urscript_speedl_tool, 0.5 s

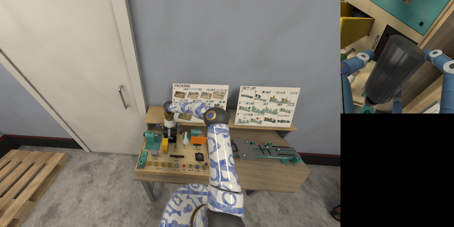R -2 700 565, 2 100 2, 6 -2 100, 92, tips 0 -54 147, 47 27 147, -47 27 147. Base. Head 4 42. Camera 812, 0 67 74, 100 0 0

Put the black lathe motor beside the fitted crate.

speedl(in_tool([-0.001, 0.001, -0.093, 0.00, 0.00, 0.00]), a=5)
rq_move(88)
set_thumb([0.000, 0.000, 0.000])
set_index([0.000, 0.000, 0.000])
set_middle([0.000, 0.000, 0.000])
set_base([0.000, 0.000, 0.000])
set_head([0.00, 0.00])
